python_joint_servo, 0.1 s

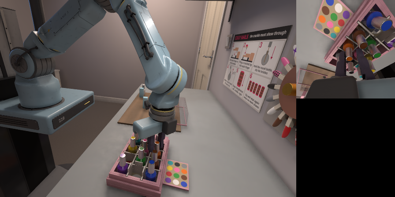R joints 0 49 -25 95 17 49 -7, 590 -151 74, 0 0 -100, -70 -71 -1, 23. Torso joints 495. Base. Camera 604 -494 342, -14 92 -36, 98 18 6
arm.servo_j([-0.005, 0.861, -0.438, 1.665, 0.289, 0.849, -0.127])
arm.gripper.move(0.023)
torso.move(0.495)
base.move(0.000, 0.000, 0.000)

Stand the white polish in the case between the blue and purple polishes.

arm.servo_j([-0.009, 0.857, -0.441, 1.664, 0.284, 0.856, -0.124])
